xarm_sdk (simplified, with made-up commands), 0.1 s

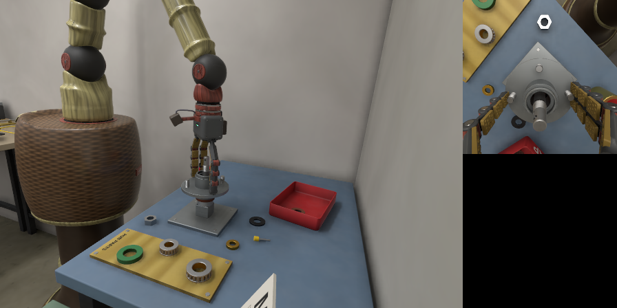R 478 -291 111, -1 0 -100, -39 92 0, 107. Base. Camera 522 -939 378, 3 96 -28, 100 -2 6
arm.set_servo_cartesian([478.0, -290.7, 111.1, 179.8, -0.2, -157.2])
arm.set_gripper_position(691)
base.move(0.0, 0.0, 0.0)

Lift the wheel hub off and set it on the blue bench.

arm.set_servo_cartesian([479.5, -291.0, 124.2, 179.6, -0.1, -157.2])
arm.set_gripper_position(632)
base.move(0.0, 0.2, 0.0)
